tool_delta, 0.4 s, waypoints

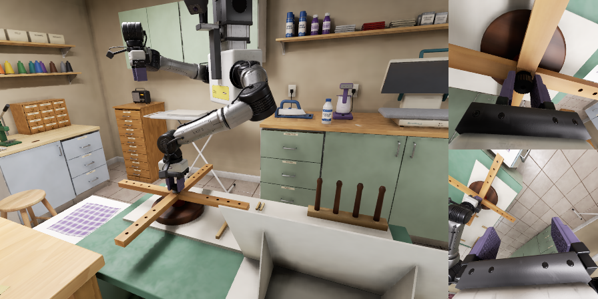R -357 23 1034, 0 100 0, -45 0 89, 94. L -197 407 780, 0 100 0, -96 0 29, 30. Base. Camera 520, -1 33 94, 100 4 0

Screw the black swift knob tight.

R500500500 L500500500500500604486 B500500500
